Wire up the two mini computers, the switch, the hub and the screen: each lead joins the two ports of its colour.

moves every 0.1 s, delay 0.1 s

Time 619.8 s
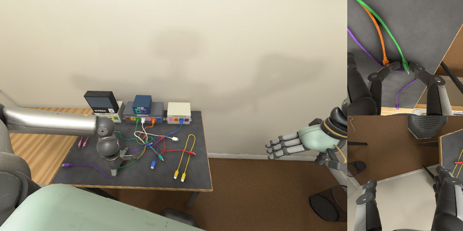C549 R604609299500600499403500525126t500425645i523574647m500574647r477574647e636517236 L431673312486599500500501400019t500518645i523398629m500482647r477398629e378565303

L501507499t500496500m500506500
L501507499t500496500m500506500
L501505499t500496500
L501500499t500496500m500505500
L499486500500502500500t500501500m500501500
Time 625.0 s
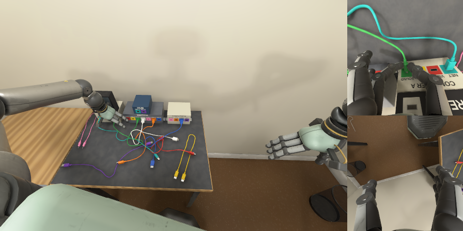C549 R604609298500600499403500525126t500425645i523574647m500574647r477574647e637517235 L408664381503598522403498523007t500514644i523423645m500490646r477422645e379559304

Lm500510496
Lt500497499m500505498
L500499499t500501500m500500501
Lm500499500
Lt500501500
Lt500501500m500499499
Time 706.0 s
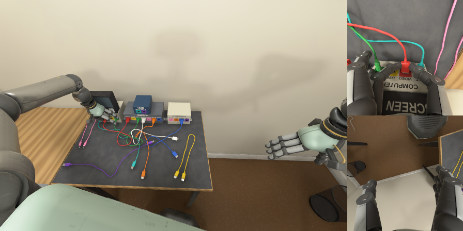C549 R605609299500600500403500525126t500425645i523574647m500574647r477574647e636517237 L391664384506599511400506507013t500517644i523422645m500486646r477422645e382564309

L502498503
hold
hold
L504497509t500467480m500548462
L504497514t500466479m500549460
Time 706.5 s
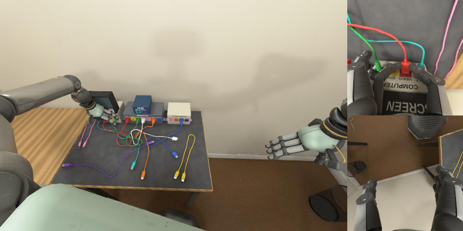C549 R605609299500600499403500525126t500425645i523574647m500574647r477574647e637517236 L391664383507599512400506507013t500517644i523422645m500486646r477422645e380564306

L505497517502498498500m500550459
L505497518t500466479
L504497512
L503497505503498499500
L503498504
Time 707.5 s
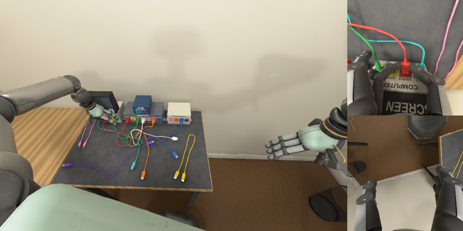C549 R605609299500600499403500525126t500425645i523574647m500574647r477574647e637517236 L391664383507599513400506507013t500516643i523422645m500486646r477422645e380564306

L505496516500499498500
L506496520
L506496521
L504497513
L503497504503497498500
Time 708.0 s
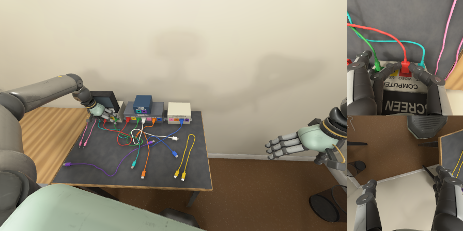C548 R605609299500600500403500525126t500425645i523574647m500574647r477574647e636517237 L391665385508599510401507508013t500516643i523422645m500486646r477421644e384565311

L503497502
hold
hold
hold
L503497504504501499500m500549460
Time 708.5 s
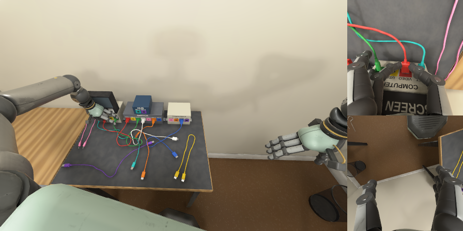C549 R605609298500600499403500525126t500425645i523574647m500574647r477574647e637517236 L391664383508599512401508508013t500517643i523422645m500486646r477422645e381564306

L502498503507504499500t500467481m500548462
L502498504507505499500
L503498505506504499500t500468482m500547464
L504498508505502499500
L504498510
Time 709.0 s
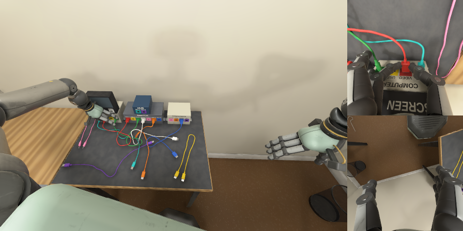C549 R605609299500600499403500525126t500425645i523574647m500574647r477574647e637517236 L391664384510598520401507515013t500516643i523422645m500486646r477422645e377564302

L504498511
L504499508t500469482m500547465
L503499502
L502499497
L502499497501501499500
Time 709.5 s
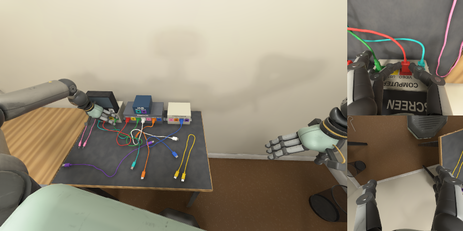C549 R605610299500600499403500525126t500425645i523574647m500574647r477574647e636517236 L391664384510597521401507515013t500516643i523422645m500486646r477422645e376564301

L502499497
hold
hold
L502499499t500472485i500498499m500543470r500498499
L502499500t500485493i500489494m500526486r500489495
L503497500t500501500i500486492m500502498r500482490
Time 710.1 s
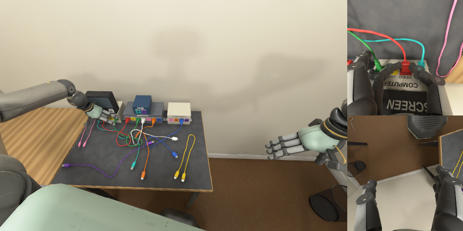C549 R605609298500600499403500525126t500425645i523574647m500574647r477574647e637517235 L391664383510597522401507515013t500517643i523421644m500486646r477421644e376564299

L504493499500501500500t500506501i500482489m500492500r500483489
L506482494500503500500t500506501i500484489m500491500r500485489
L511471488500506500500t500505501m500491501
L530474483499514501500t500502501m500496501
L551483483498523502500i500498498m500499500e504492507
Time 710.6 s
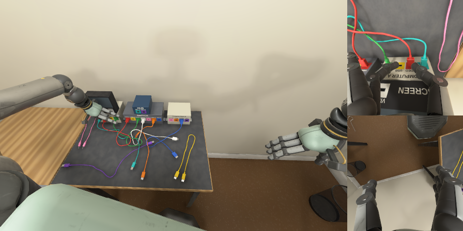C549 R605609298500600499403500525126t500425645i523574647m500574647r477574647e637517235 L394656380512597521403507522028t500524645i523399630m500478646r477398630e374561296

L562492485497529503500t500499500m500501500
L564496487497531503500
L565499486497534503500i500498498
L563499485498535504500
L564498485499535504500e530497532
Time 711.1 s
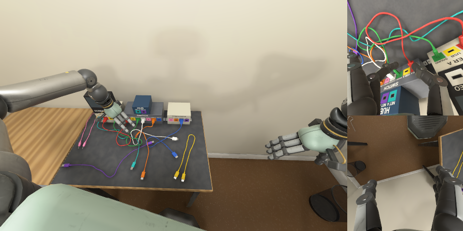C549 R604610298500600499403500525126t500425645i523574647m500574647r477574647e636517235 L428653372514599508431504572028t500523645i523400631m500478646r477398630e379559304

L563499485499534504500
L564499485500534504500
L563501486501532503500
L562504486501529503500
L558510486501525503500e546503525
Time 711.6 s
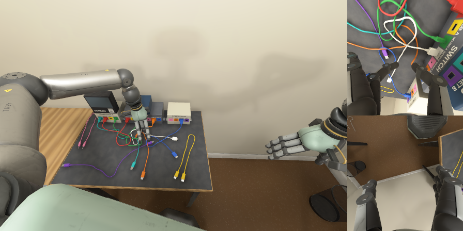C549 R604609298500600499403500525126t500425645i523574647m500574647r477574647e636517235 L463653364509600500489501599028t500523645i523400631m500478646r477398630e397559321

L542521489501517502500e537508517
L524528493500509501500e525513509
L510521496
hold
hold
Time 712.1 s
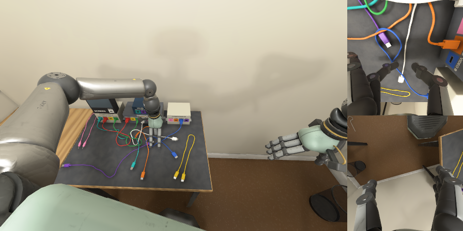C549 R604610298500600499403500525126t500425645i523574647m500574647r477574647e636517234 L480664360506600499511500599028t500523645i523400631m500478646r477398630e414563329

hold
hold
hold
hold
L499499500
hold
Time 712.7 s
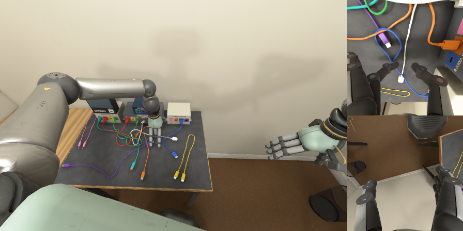C549 R604610298500600499403500525126t500425645i523574647m500574647r477574647e636517235 L480664360507600499511500599028t500523645i523400631m500478646r477398630e414563329

hold
hold
L503509498500499500500t500496500i500498498m500503500
L507519497500498500500t500495500m500505500
L507524497501498500500t500495500
L504522498501498500500t500499500m500502500
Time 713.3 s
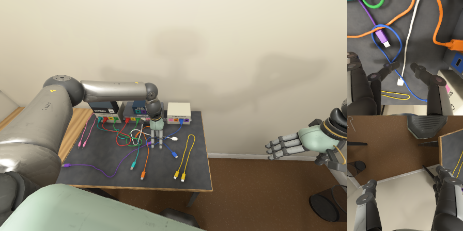C549 R604610298500600499403500525126t500425645i523574647m500574647r477574647e636517235 L482669359507600499509500600021t500520645i523400632m500481647r477398630e416566330

L502512499t500493498i500499499m500509497r500501501
L500504499t500499500i500497497m500501500r500500499
Lt500494498i500498498m500508497r500501501
Lt500489496i500501501m500514494r500503503
Li500506505r500507506
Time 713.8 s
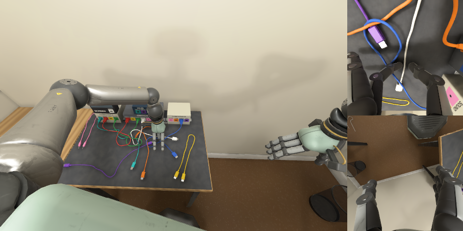C549 R604610298500600499403500525126t500425645i523574647m500574647r477574647e636517235 L483674360507600500508499600010t500516644i523401632m500489645r477400632e418569330

Lt500495499i500508506m500505499r500508506
L499499499t500497500i500507505m500502500r500507505
Li500505504m500503500r500506504
Lt500496499i500504503m500504499r500507504
Li500504503r500507504
